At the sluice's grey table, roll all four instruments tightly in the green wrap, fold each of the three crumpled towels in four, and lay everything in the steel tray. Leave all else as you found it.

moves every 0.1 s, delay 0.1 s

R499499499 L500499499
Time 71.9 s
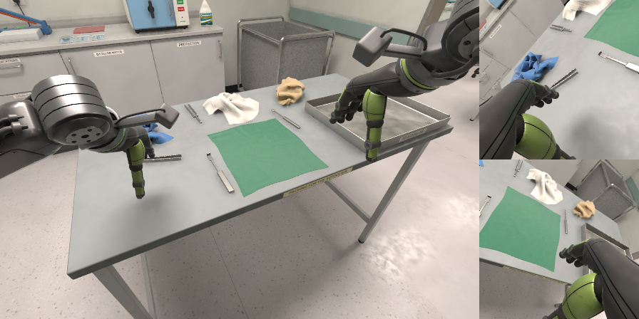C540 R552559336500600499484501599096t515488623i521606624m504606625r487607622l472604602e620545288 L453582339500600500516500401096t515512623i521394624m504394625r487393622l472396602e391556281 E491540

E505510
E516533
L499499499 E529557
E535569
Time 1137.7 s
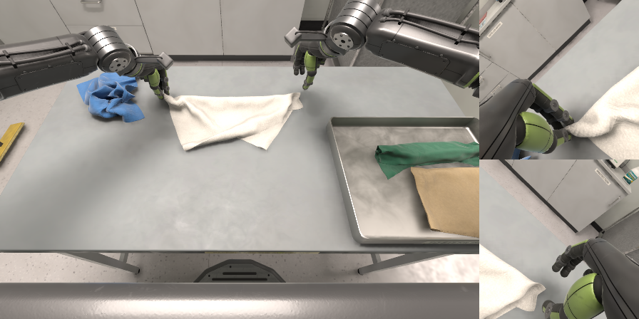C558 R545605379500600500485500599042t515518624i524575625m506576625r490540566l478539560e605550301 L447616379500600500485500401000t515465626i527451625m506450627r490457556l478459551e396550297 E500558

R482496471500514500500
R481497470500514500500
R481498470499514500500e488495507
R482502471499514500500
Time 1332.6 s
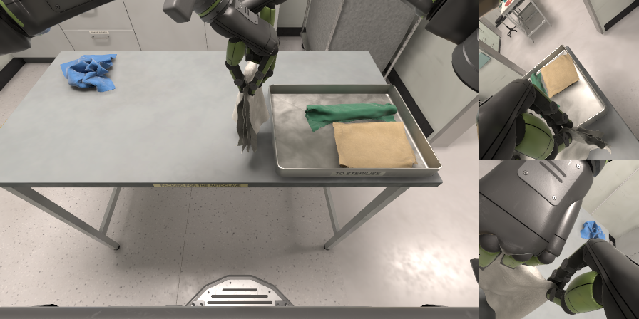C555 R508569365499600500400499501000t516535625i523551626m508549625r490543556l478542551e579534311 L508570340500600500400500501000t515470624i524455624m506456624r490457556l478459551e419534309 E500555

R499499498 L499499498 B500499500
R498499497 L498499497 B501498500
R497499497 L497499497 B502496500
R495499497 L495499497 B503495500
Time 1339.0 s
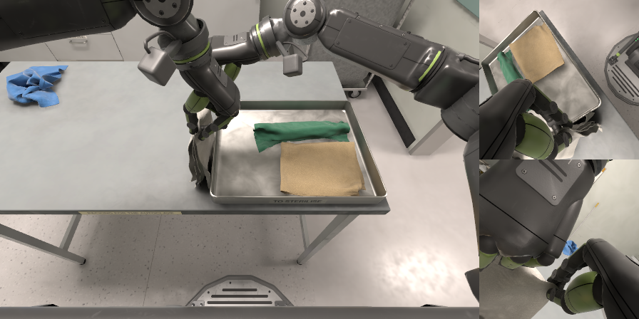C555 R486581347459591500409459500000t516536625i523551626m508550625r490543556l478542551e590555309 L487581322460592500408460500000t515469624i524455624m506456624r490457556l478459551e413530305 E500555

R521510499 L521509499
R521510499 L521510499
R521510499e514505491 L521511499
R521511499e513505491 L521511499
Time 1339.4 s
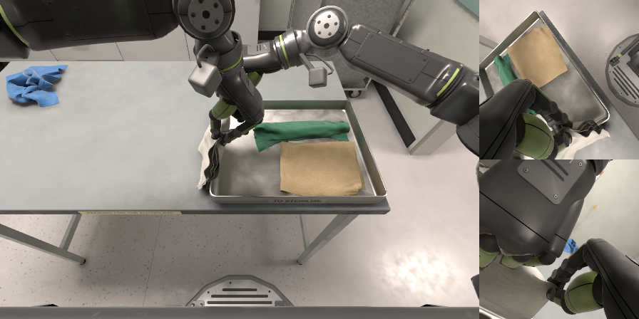C555 R496585347457590500410457500000t516536625i523551626m508550625r490543556l478542551e598560304 L497585322458591500409458500000t515469624i524455624m506456624r490457556l478459551e422530309 E500555

R520511499e512506491 L520511499
R520512499 L520512498
R519513498 L519513498
R519513498 L519513498
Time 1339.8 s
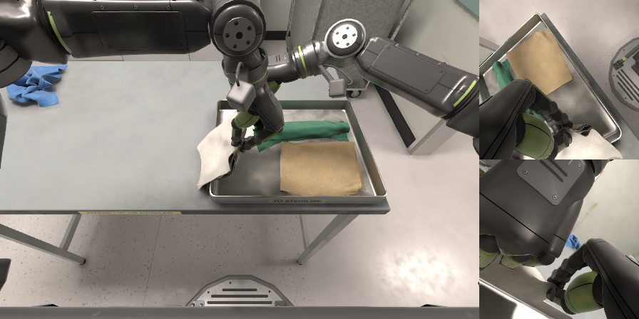C555 R505591347457590500410457500000t516536625i523551626m508550625r490543556l478542551e603562300 L506591322458591500409458500000t515469624i524455624m506456624r490457556l478459551e430532312 E500555

R518514498 L518513499
R518514499 L518514498e520506504
R518514499 L518514498e519505503
R518514499 L518514498
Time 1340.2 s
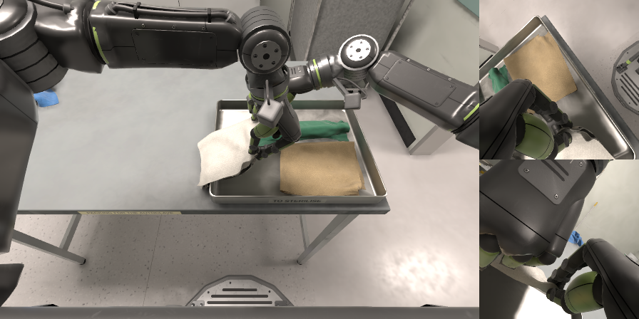C555 R513597347457590500410457500000t516536625i523551626m508550625r490543556l478542551e608566296 L514597322458591500409458500000t515469624i524455624m506456624r490457556l478459551e439535314 E500555

R518514498 L517514498
R518515498 L517514499
R517515499 L518514499
R517515499e506504492 L518515498
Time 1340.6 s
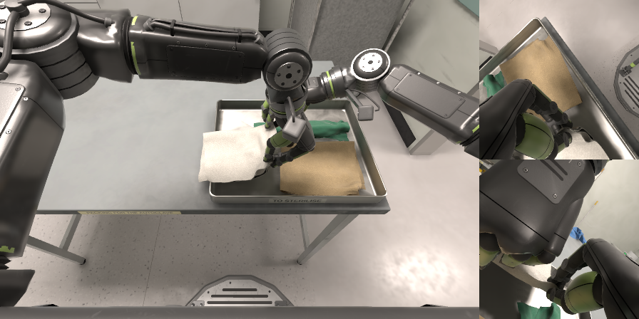C555 R522603347457590500410457500000t516536625i523551626m508550625r490543556l478542551e611569292 L522603322458591500409458500000t515469624i524455624m506456624r490457556l478459551e447538315 E500555

R517514499e506503492 L517515498500500500500
R518515499500500501500e505505492 L517515499500500501500e521515499
R517515498500500502500 L517514499500501502500e521520499
R515513499500500502500 L515513499500500502500e519523499
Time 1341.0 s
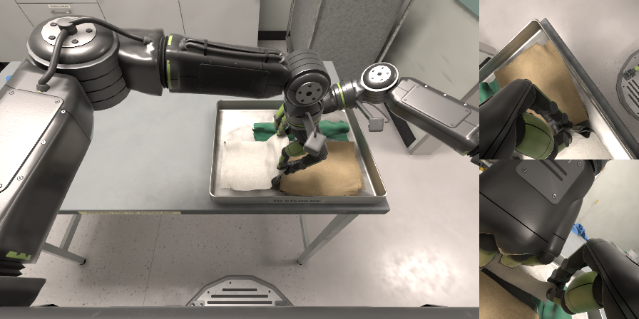C555 R530611347456590500410456500000t516536625i523551626m508550625r490543556l478542551e614572288 L530611322457590500410457500000t515469624i524455624m506456624r490457556l478459551e456544316 E500555

R513511499500500502500e501502497 L512511499501500502500e517522498
R508507499e501507496 L508507499501500502500e513516498
R504505499500500501500e500509497 L504504499e509511498
R501501499 L502501498
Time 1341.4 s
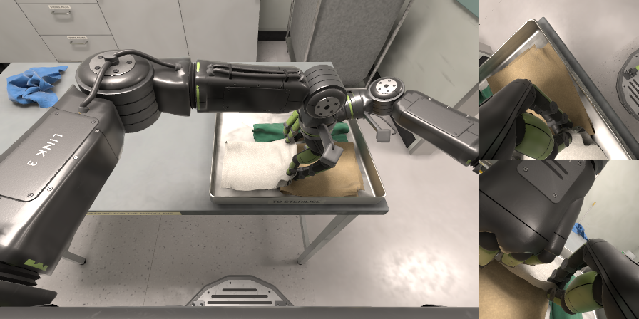C555 R535616347453588500412453500000t516536625i523551626m508550625r490543556l478542551e615574285 L536616322454589500411454500000t515469624i524455624m506456624r490457556l478459551e463553315 E500555

hold
hold
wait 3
L498499500
R498498499 L498498500
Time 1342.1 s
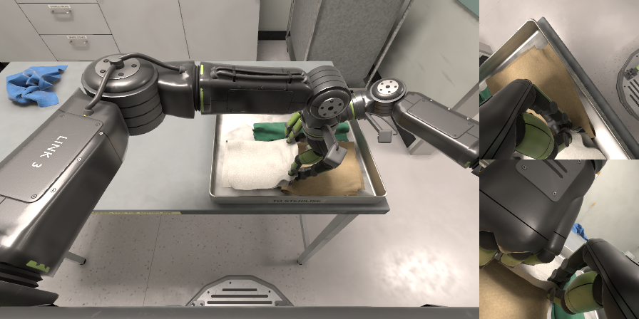C555 R536617347452588500412452500000t516536625i523551626m508550625r490543556l478542551e615575285 L537617322454589500411454500000t515469624i524455624m506456624r490457556l478459551e463554315 E500555

hold
hold
hold
Rt502528488i497486494m497491494r500500501l500500501 Lt503476491i496508496m499507494r500500501l500500501
Rt501510495i501501499m498504498r500499504l501499503 Lt502491497i500493501m500491500r501502503l500500503
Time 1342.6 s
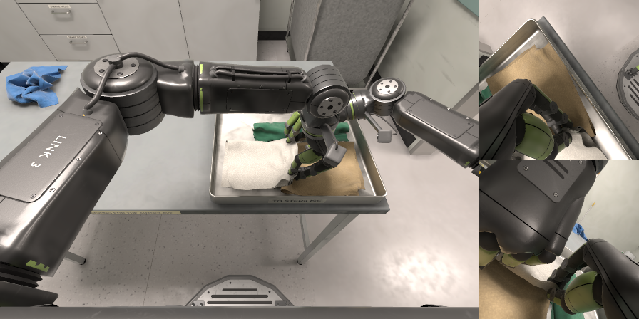C555 R535616347452588500412452500000t516536625i523551626m508550625r490543556l478542551e615575285 L536616322454589500411454500000t515469624i524455624m506456624r490457556l478459551e463554315 E500555

Rt500489499i501517501m500519500r500498508l501498507 Lt501508500i501475502m501475501r500501505l501502507
Rt500480500i501524500m499524501r500498505l500498505 Lt500515501i502469502m501472502r500501505l501502504
Rt499477501i500523499m499523501r500500502l500499503 Lt500519502i500476500m501477501r500501504l500501503
Rt499487500i500512498m499512500r500500502l500500502 Lt500510501m500488500r500500502l500500502
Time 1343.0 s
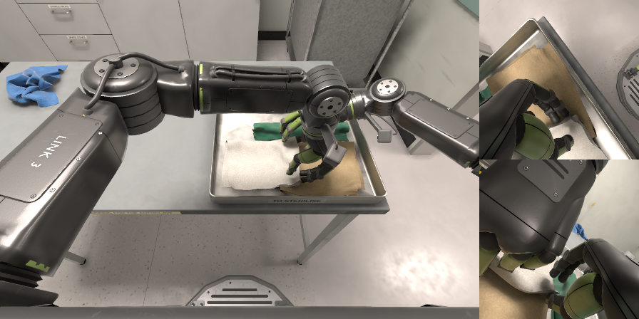C555 R535616347452588500412452500031t515524624i524570627m507570625r490541562l478539557e615575285 L536616322454589500411454500033t515477624i525429626m506430626r490459561l478460556e463554315 E500555

Rt500496500i500504499m500504500 Lt500503500r500500502
R499499499 Lm500499500r500500502
Rr500500502l501500501 Lr500500502l501500501
Lr500500502
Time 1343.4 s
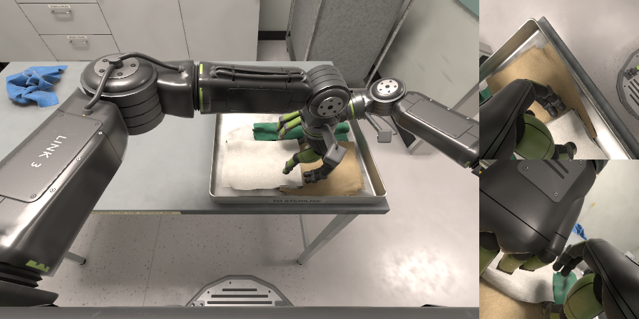C555 R535616347452588500412452500046t515516624i524577625m506577625r490541564l478539558e615575285 L536616322454589500411454500045t515483624i524423625m507423625r490459564l478460558e463554315 E500555

Ll500500501
R500497499r500499501l500500501 L500498499r500501501e501506499
R501496499 L501496499e502507499
R502494499 L502494499e503502499
R503493499 L502493499e503499499
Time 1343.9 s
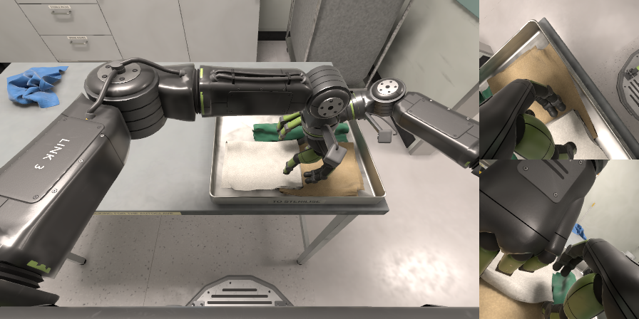C555 R536617347452588500412452500046t515516625i524577625m506577625r490540566l479539559e615575285 L537617322454589500411454500045t515483624i524423625m507423625r490460566l478460559e463556314 E500555

R504489499501500499500 L504490499500500499500e503495499
R504489499500500498500 L505489499500500498500
R505487499500500497500 L505487499500500497500
R505485499500500497500 L505485499500500497500
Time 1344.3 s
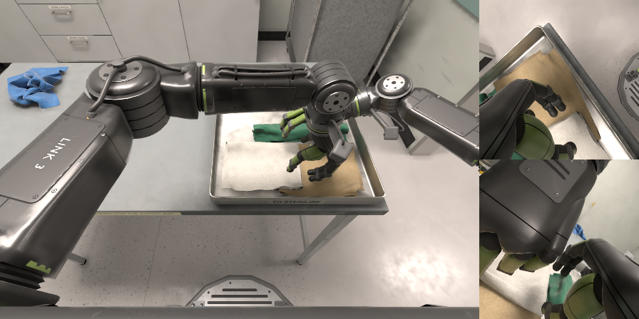C555 R538614347454589500411454500046t515516625i524577625m506577625r490540566l479539560e616573284 L539614322455589500411455500045t515483624i524423625m507423625r490460566l478460559e464555314 E500555

R505482498500500496500 L505483499500500496500
R504480499500500495500 L505481499500500495500
R503479499500500494500 L503479499500500494500
R502477499500500493500 L501477499500500493500
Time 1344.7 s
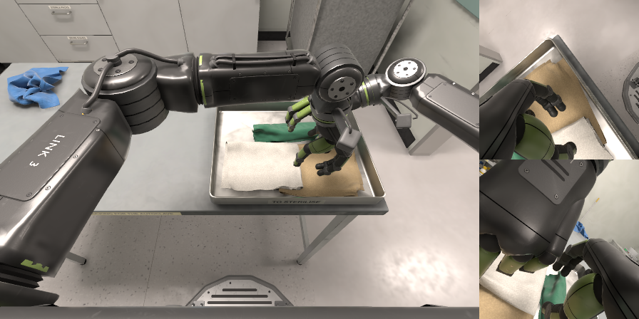C555 R541607347459591500409459500046t515516625i524577625m506577625r490540566l479539560e617569284 L541607322460592500408460500045t515483624i524423625m507423625r490460566l478460559e464553314 E500555

R499476498500500492500e501492502 L499476499500500491500e487490502
R498481498500500493500e500487505 L498482499500500493500e488489502
R498490499 L498491499
L499497499500500499500
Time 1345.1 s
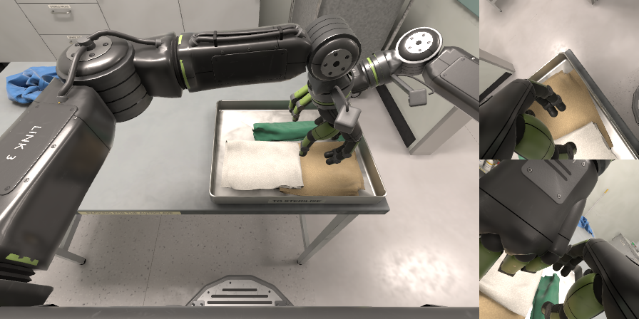C555 R542597346469595500405469500046t515516625i524577625m506577625r490540566l479539560e618562286 L542597322471596500404471500045t515483624i524423625m507423625r490460566l478460559e459547315 E500555

R499500499500500500500 L500499499
hold
R499498499500501499500 L496498499
R499497499500502498500 L490497499500498499500
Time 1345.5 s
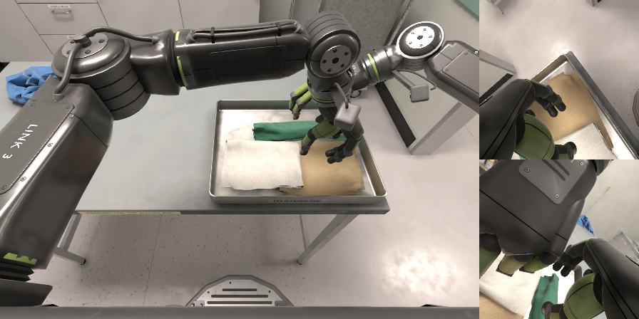C555 R542596347470595500405470500046t515516625i524577625m506577625r490540566l479539560e618561286 L543596322471596500404471500045t515483624i524423625m507423625r490460566l478460559e459547315 E500555

R500495498499505497500 L480495500501496496500
R501493498499508495500 L470492501501494494500
R501491498499510493500 L460489502501491493500
R501489498498512491500 L453488503501490492500e441499495
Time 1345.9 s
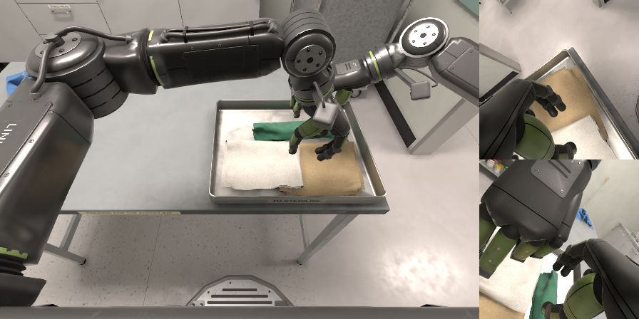C555 R542595346474597501404474508046t515516625i524577625m506577625r490540566l479539560e619559285 L535594322476597499403476494045t515483624i524423625m507423625r490460566l478460559e448547316 E500555

R502489498498514491500 L449487503501489491500
R502489498498515491500 L448486503502489491500
R503489498498514491500 L449487503502488492500
R502490498498514492500 L450489504501488493500
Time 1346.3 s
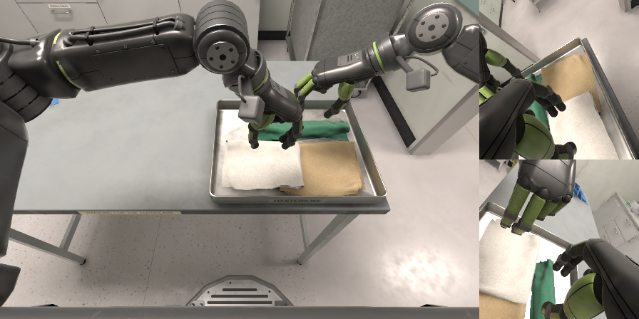C555 R544591346488599502405488528046t515516625i524577625m506577625r490540566l479539560e621553283 L515589324490599499403490478045t515483624i524423625m507423625r490460566l478460559e421548312 E500555

R501492498498513494500 L451491505501487494500
R501494497498512495500 L453494506500485496500e457499471
R500495496499512497500 L455496507500484498500
R500496496500512499500e503491495 L456497508500484500500
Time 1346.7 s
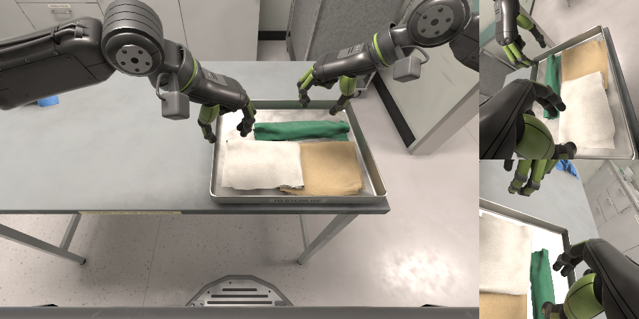C555 R546588346499600500411499546046t515516625i524577625m506577625r490540566l479539560e622548283 L494586326499600500409499458045t515483624i524423625m507423625r490460566l478460559e399549300 E500555

R500497496500512500500e502492496 L457499509500483500500
R500497496500512500500e502497497 L457499510500483500500
R499497496500511500500e502497497 L458499509500483500500
R500497496500511500500e501498498 L458500509500482501500
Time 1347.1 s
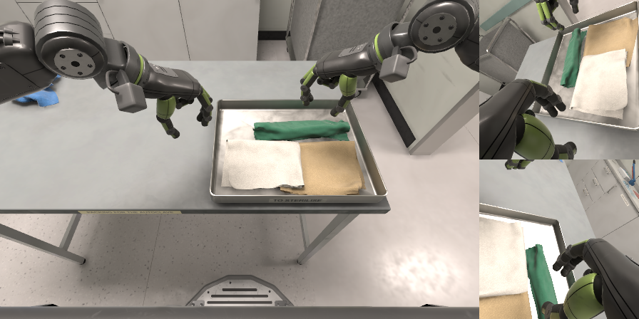C555 R546587345500600500421500562046t515516625i524577625m506577625r490540566l479539560e623546281 L475585331501600500423500437045t515483624i524423625m507423625r490460566l478460559e386549287 E500555

R500498496499512500500e501497498 L458500508500483501500
R500496496500512500500e500496499 L459498509500483500500
R500497496500510500500 L461499508500484500500
R500497497500509500500 L465498507500486501500
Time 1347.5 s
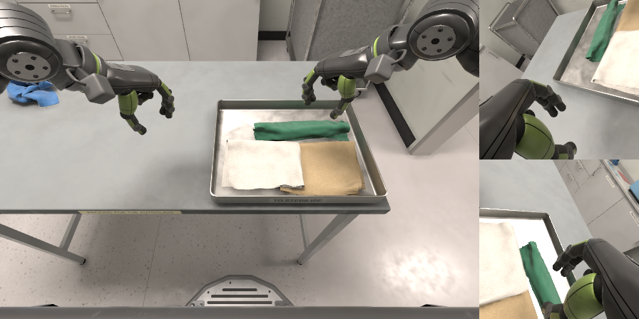C555 R546586343500600500433500575046t515516625i524577625m506577625r490540566l479539560e624544280 L457585335500600500442500419045t515483624i524423625m507423625r490460566l478460559e378549276 E500555

R500498498500507500500 L473499505500489501500
R500499498500505500500 L483499504500493500500
L491499502500496500500
R500499498500501500500 L497499500
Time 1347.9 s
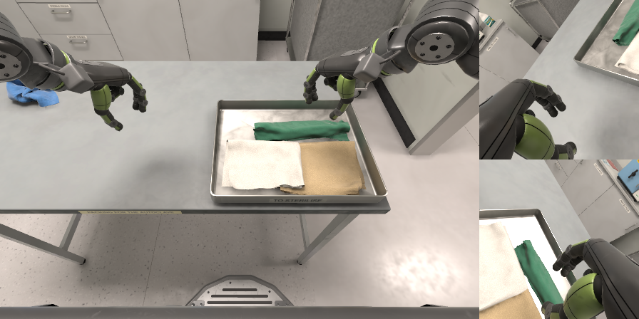C555 R546585343500600500442500582046t515516625i524577625m506577625r490540566l479539560e624544280 L445585338500600500456500410045t515483624i524423625m507423625r490460566l478460559e375549269 E500555

hold
hold
hold
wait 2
R501499499 L502499499
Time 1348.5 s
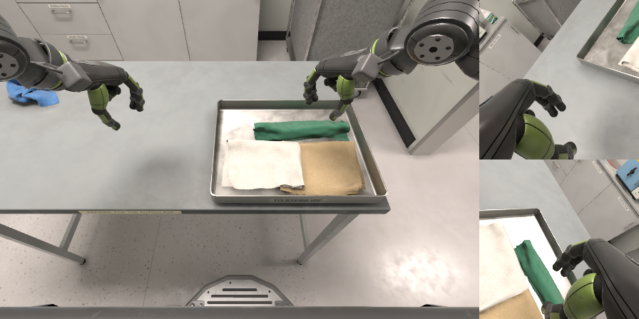C555 R546585342500600500443500582046t515516625i524577625m506577625r490540566l479539560e624544280 L444585338500600500458500409045t515483624i524423625m507423625r490460566l478460559e375549268 E500555

hold
hold
hold
B500501500
B501506500
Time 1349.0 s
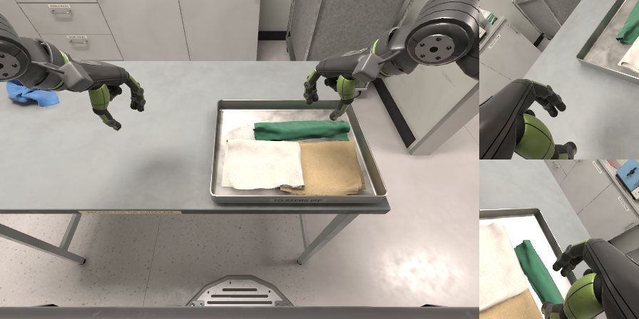C555 R546585342500600500443500582046t515516625i524577625m506577625r490540566l479539560e624544280 L444585338500600500458500409045t515483624i524423625m507423625r490460566l478460559e375549269 E500555

B502512500
R498499500 B504519500
B505525500
B506532500
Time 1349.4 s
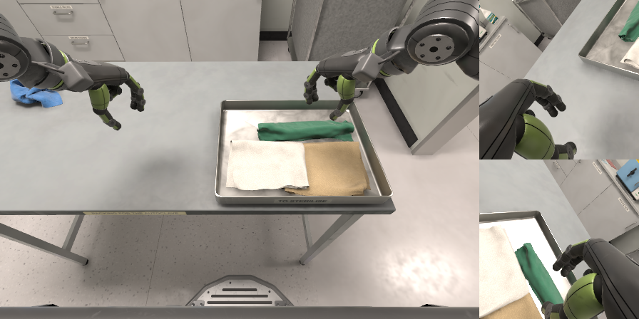C555 R546585343500600500443500582046t515516625i524577625m506577625r490540566l479539560e623544280 L444585338500600500458500409045t515483624i524423625m507423625r490460566l478460559e374549269 E500555

B506537500
B507542500
B508547500
B509551500
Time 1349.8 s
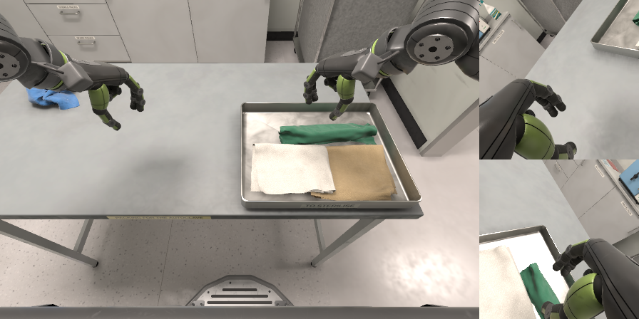C555 R546585343500600500443500582046t515516625i524577625m506577625r490540566l479539560e623544280 L444585338500600500458500409045t515483624i524423625m507423625r490460566l478460559e375549269 E500555

B510555500
B511559500
B512562500
B512564500
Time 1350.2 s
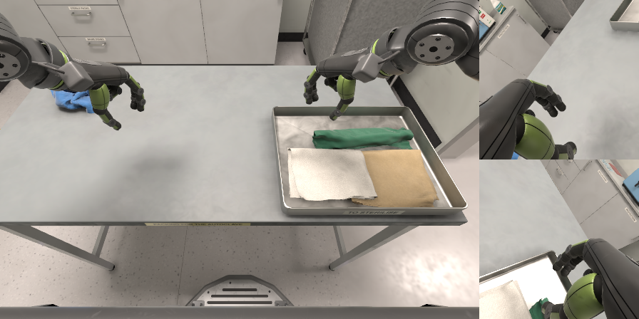C555 R546585343500600500443500582046t515516625i524577625m506577625r490540566l479539560e623544280 L444585338500600500458500409045t515483624i524423625m507423625r490460566l478460559e375549269 E500555

B512566500
B512566500
B512567500
B512567500
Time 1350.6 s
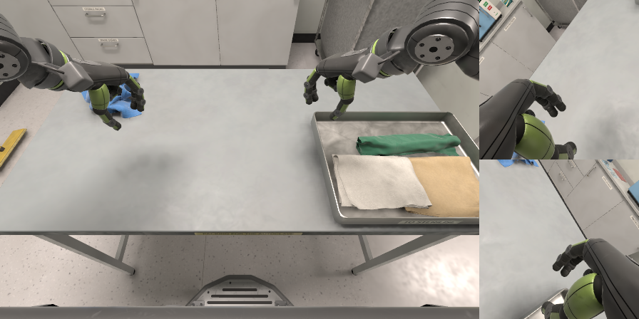C555 R546585343500600500443500582046t515516625i524577625m506577625r490540566l479539560e624544280 L444585338500600500458500409045t515483624i524423625m507423625r490460566l478460559e375549269 E500555

B512566500
B512565500
B511563500
B511560500
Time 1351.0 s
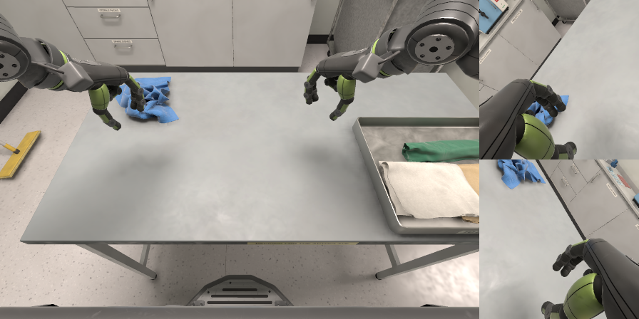C555 R546585343500600500443500582046t515516625i524577625m506577625r490540566l479539560e624544280 L444585338500600500458500409045t515483624i524423625m507423625r490460566l478460559e375549269 E500555

B510558500
B509554500
B509549500
B508544500
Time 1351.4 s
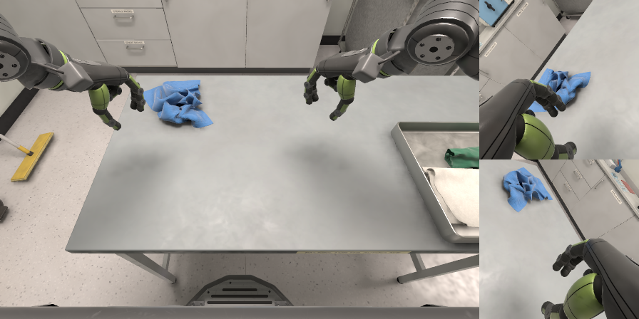C555 R546585342500600500443500582046t515516625i524577625m506577625r490540566l479539560e624544280 L444585338500600500458500409045t515483624i524423625m507423625r490460566l478460559e376549269 E500555

B507540500
B506535500
B506528500
B504522500
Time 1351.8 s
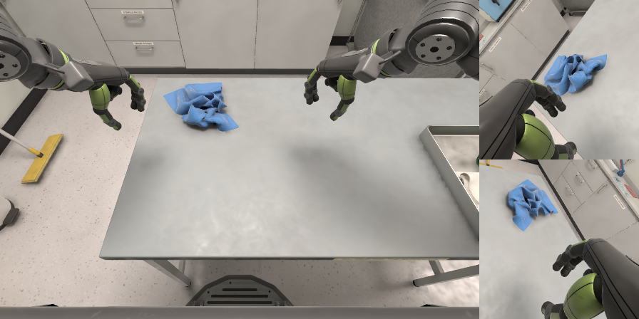C555 R547585342500600500443500582046t515516625i524577625m506577625r490540566l479539560e625544280 L444585338500600500458500409045t515483624i524423625m507423625r490460566l478460559e376549269 E500555

B503516500
B502510500
hold
hold
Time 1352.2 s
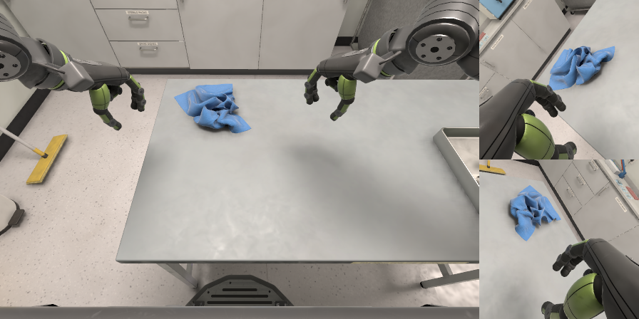C555 R547585342500600500443500582046t515516625i524577625m506577625r490540566l479539560e625544280 L445585338500600500458500409045t515483624i524423625m507423625r490460566l478460559e376549269 E500555

hold
R497501501500499500500
R491504505500497500500
R483509510500493500500
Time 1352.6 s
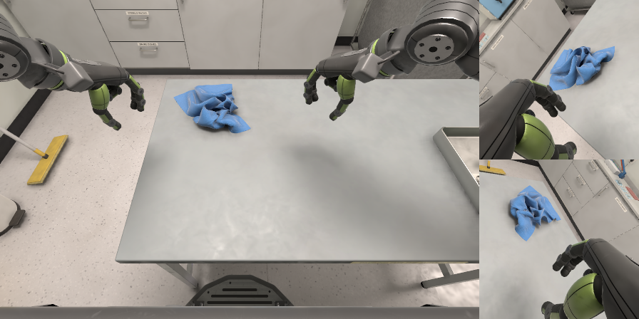C555 R546585343500600500442500582046t515516625i524577625m506577625r490540566l479539560e623544281 L444585338500600500458500409045t515483624i524423625m507423625r490460566l478460559e375549269 E500555

R477513515500491500500
R473517518500489500500
R470519520501487500500
R467519521501487500500
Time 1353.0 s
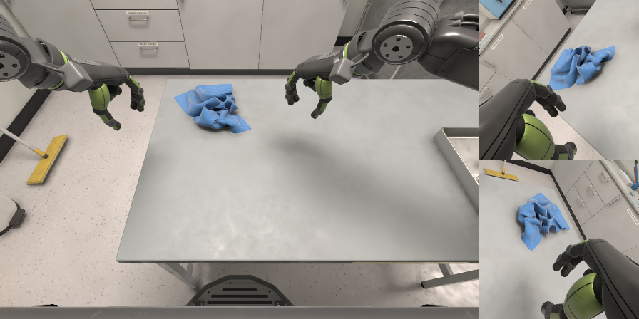C555 R537591349500600499432501574046t515516625i524577625m506577625r490540566l479539560e617546289 L444585338500600500458500409045t515483624i524423625m507423625r490460566l478460559e375549269 E500555

R466519522501487500500
R467520521501487500500e468509526
R468520520501487501500
R470519518500487501500
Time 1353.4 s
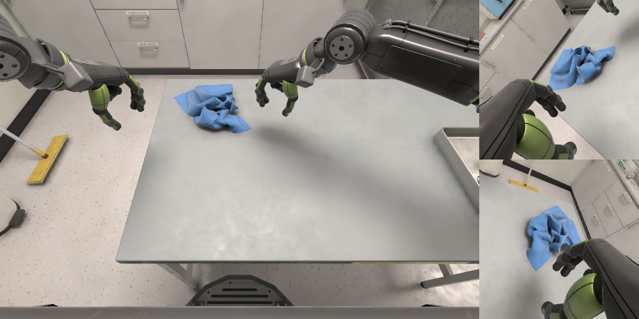C555 R522600359500600500419500558046t515516625i524577625m506577625r490540566l479539560e604551301 L444585338500600500458500409045t515483624i524423625m507423625r490460566l478460559e375549269 E500555

R473519516500488500500
R477519512501489500500
R480518509501490501500
R483516507501492501500
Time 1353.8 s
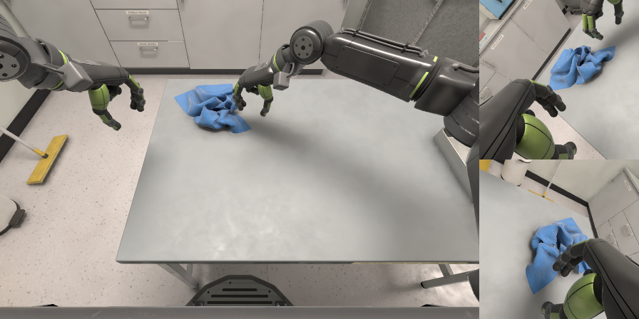C555 R510609366500600499409500542046t515516625i524577625m506577625r490540566l479539560e590557309 L444585338500600500458500409045t515483624i524423625m507423625r490460566l478460559e375549268 E500555

R486513505501493500500
R491509502501495500500
R495505501501497500500
hold
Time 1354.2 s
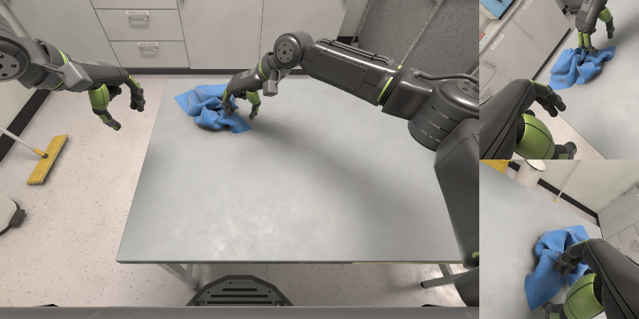C555 R503616368500600500405500532046t515516625i524577625m506577625r490540566l479539560e582562311 L444585338500600500458500409045t515483624i524423625m507423625r490460566l478460559e375549268 E500555

hold
R501499499500500501500
hold
hold
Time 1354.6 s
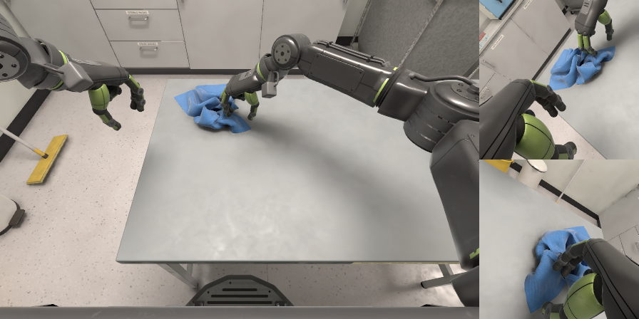C555 R502616369499600500405499531046t515516625i524577625m506577625r490540566l479539560e581563312 L444585338500600500458500409045t515483624i524423625m507423625r490460566l478460559e375549268 E500555

R501500499t500504500i500496500m500496500
R501502498t500508499i500497500m500497499r500500499l500500499
R501505498t500503500i500497500m500497500r500501500l501500500
R501508497t500508498i500496499m500496499r500500499l500500499
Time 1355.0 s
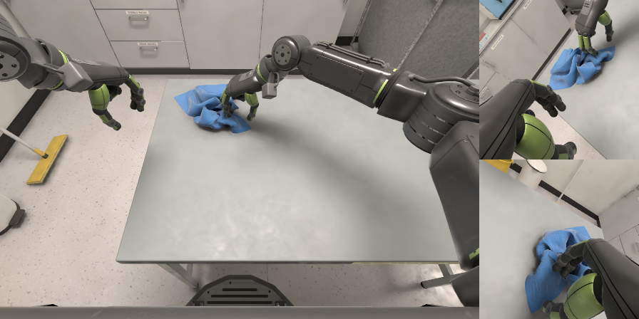C555 R502617369499600500405499531040t515520624i524575625m506574625r490540566l479539560e581563311 L444585338500600500458500409045t515483624i524423625m507423625r490460566l478460559e375549268 E500555

R500509497t500499500i500500501m500501500r500500501l500500501
R500509497t500498500i500500501m500501500
R501507498
R501505499m500500501
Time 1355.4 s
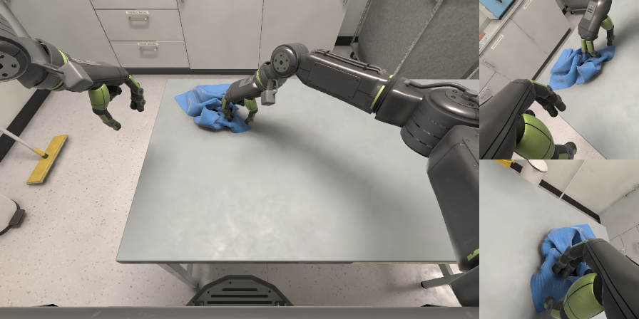C555 R502621368499600500405499531036t515522624i524574626m506573625r490540566l478539560e581565311 L444585338500600500458500409045t515483624i524423625m507423625r490460566l478460559e375549268 E500555

R501503500i500500499
R501502499l500500499
R501502499
R501503499
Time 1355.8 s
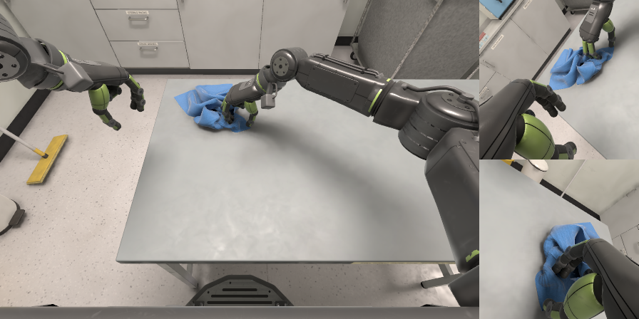C555 R502623368499600500405499531038t515520624i524573625m506573625r490540567l478539560e581566311 L444585338500600500458500409045t515483624i524423625m507423625r490460566l478460559e375549268 E500555

R501503499
R501503499
hold
R501502499500500499500i500501501
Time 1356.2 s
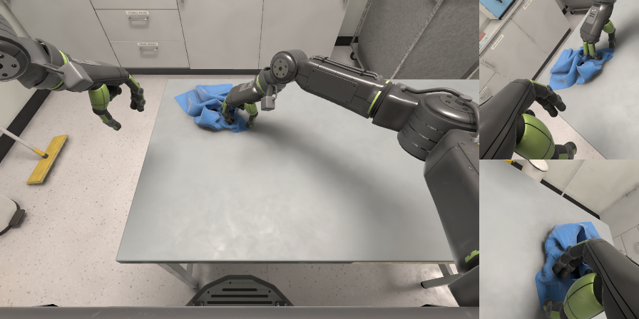C555 R502624368498600500405498531037t515520624i524573625m506573625r490540567l478539559e581567311 L444585338500600500458500409045t515483624i524423625m507423625r490460566l478460559e375549269 E500555

hold
hold
Rt500504500i500496500m500495500
Ri500495500
Rm500495500
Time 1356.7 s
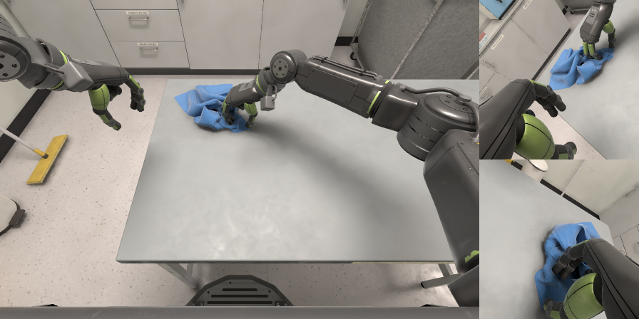C555 R502624368498600501405498531034t515522624i524571625m506571625r490540567l478539559e581567311 L444585338500600500458500409045t515483624i524423625m507423625r490460566l478460559e375549269 E500555

Rt500503500i500495500m500495500
Rt500503500i500495500m500495500
Rt500503500i500495500m500495500
Rt500503500i500495500m500495500
